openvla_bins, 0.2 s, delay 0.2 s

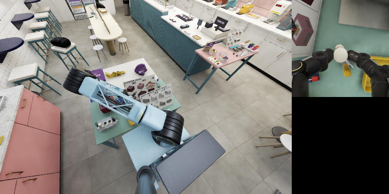R -158 72 1186, 26 38 89, 51 72 -46, 21, tips 0 -23 175, 30 103 173, 0 21 177, -30 100 174. Base. Camera 1163, 0 -54 -84

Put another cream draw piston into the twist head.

113 117 108 124 110 107 10 128 128 128 128 126 129 128 128 128 128 128 128 128 128 128
